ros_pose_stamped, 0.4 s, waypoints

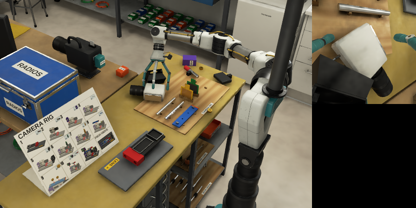R 656 -190 64, -28 54 -79, 60 74 30, 140, tips 0 -76 200, 66 38 199, -66 38 200. Base. Camera -291 1144 1300, 44 -63 -64, -81 -58 1
pose: {position: {x: 0.6560, y: -0.1903, z: 0.0645}, orientation: {x: -0.271, y: -0.907, z: -0.233, w: 0.222}}
gripper: {position: 0.1401}
thumb: {thumb_x: 0.0000, thumb_y: -0.0761, thumb_z: 0.1999}
index: {index_x: 0.0663, index_y: 0.0382, index_z: 0.1995}
middle: {middle_x: -0.0665, middle_y: 0.0383, middle_z: 0.1995}
base: {forward: 0.0000, left: 0.0000, turn_left: 0.000}

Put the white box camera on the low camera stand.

pose: {position: {x: 0.6549, y: -0.1885, z: 0.0620}, orientation: {x: -0.275, y: -0.905, z: -0.238, w: 0.222}}
gripper: {position: 0.1344}
thumb: {thumb_x: 0.0000, thumb_y: -0.0721, thumb_z: 0.1999}
index: {index_x: 0.0623, index_y: 0.0362, index_z: 0.1995}
middle: {middle_x: -0.0663, middle_y: 0.0384, middle_z: 0.1996}
base: {forward: 0.0000, left: 0.0003, turn_left: 0.000}
